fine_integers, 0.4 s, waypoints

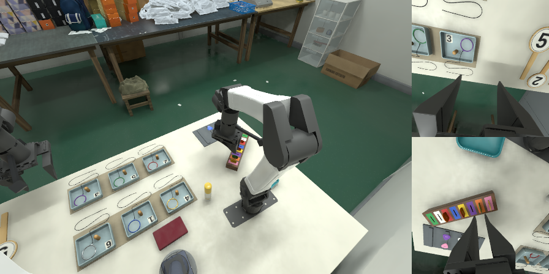R 249 -351 82, 2 0 -100, -56 83 -1, 18. L 399 291 129, 6 0 -100, -5 100 0, 75. Camera -90 -37 644, 60 -32 -74, -47 -88 0
24897,-35089,8170,-9214,29858,-18,1841,39919,29147,12895,-790,30798,7,7500

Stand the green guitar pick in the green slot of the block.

24624,-35228,6780,-10760,29472,-139,1841,39919,29145,12894,-789,30798,7,7500
